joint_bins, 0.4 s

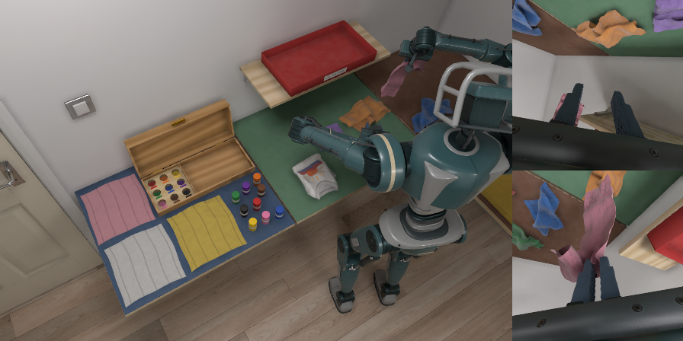R joints 108 19 -87 94 77 -102 95, 518 -69 449, 47 -20 -86, 40 92 0, 9. L joints 69 36 -118 133 -19 -80 102, 396 51 209, 85 -33 -41, 36 93 0, 40. Torso joints 462. Base. Camera -598 735 1570, 53 -10 -84, -17 -99 2

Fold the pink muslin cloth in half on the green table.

128 128 128 128 128 128 128 10 137 141 124 128 120 155 128 93 128 128 128 128
